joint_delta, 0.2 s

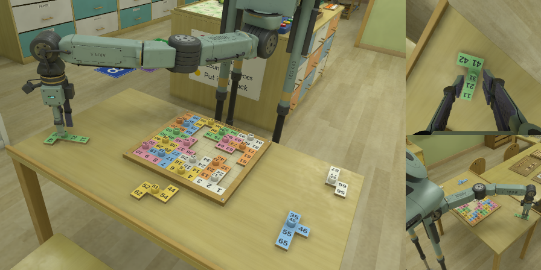R joints 20 93 89 42 89 93 1, 748 -459 46, 0 0 -100, -90 -44 0, 40. Torso joints 550. Base. Camera 1390 178 603, -79 -24 -56, -34 94 8

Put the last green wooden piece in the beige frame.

R501488505497505488507473 B500500500
